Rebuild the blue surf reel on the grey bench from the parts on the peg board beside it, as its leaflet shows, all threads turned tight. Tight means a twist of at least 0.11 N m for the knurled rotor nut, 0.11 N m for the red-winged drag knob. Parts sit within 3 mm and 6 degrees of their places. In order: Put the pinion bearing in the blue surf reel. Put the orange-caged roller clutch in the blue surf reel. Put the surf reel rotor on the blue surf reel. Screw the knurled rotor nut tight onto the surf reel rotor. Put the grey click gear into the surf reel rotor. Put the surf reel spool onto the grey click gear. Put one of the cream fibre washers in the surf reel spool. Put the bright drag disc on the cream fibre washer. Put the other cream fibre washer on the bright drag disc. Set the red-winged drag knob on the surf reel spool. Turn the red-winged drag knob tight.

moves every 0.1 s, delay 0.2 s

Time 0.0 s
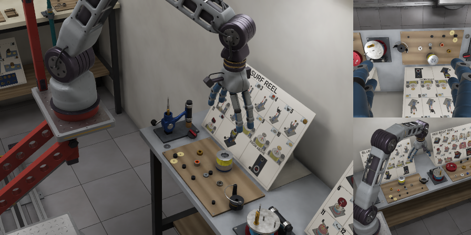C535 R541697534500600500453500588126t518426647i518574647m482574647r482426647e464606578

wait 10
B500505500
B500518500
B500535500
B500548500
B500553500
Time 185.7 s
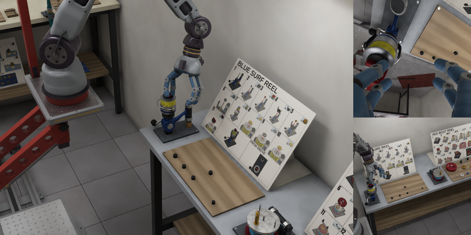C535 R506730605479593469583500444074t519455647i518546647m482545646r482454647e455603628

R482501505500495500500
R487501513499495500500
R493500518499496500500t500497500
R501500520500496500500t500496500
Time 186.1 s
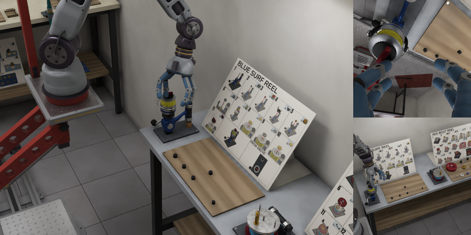C535 R500730606481593468586500450071t518458647i518546647m482545646r482454647e451601629

R508500518500496500500
R515500514500496500500t501497499
R520501507500496500500
R519500499500496500500
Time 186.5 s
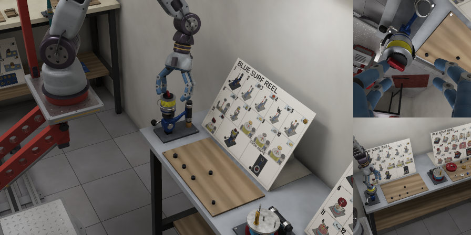C535 R503730613483593466589500455076t518453647i518546647m482545646r482454647e452601632

R517500492500496500500t501502500
R511500486500496499500t500503500
R505500483500496499500t500504500
R496500483500496500500t500505500
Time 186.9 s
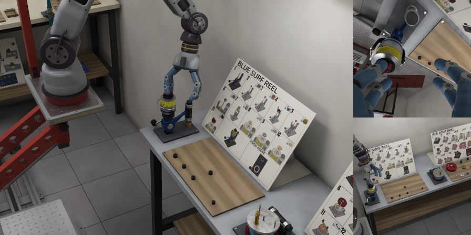C535 R509730611485593466592500460078t519452646i518546647m482545646r482454647e455603632

R489500486500496500500
R483500493500495500500t499501501
R482500501500495500500
R484500509500496500500t499498501
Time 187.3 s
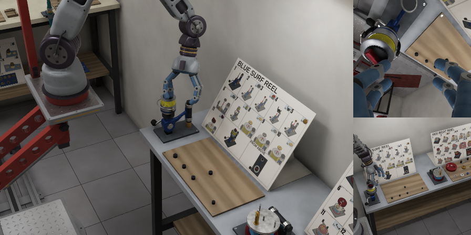C535 R506730605487593465594500465071t519458646i518546647m482545646r482454647e452601629

R488500516500496500500t500497500
R495500520500496500500t500496500
R503500521500496500500t500496500
R511500517500496500500t501497500
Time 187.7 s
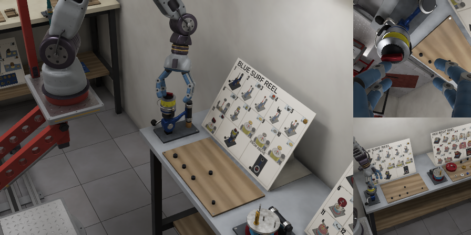C535 R501730610490593464596500471073t518457647i518546647m482545646r482454647e448600632

R517500512500496500500
R514501507502497500500
R505501504505499499500
R498501504509500498500t500502500
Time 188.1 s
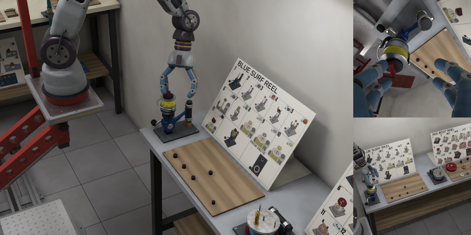C535 R506730616491593464597500476077t519452647i518546647m482545646r482454647e451601634

R496501506513500497500
R497501505512500497500t500502500
R499501502507500498500
hold
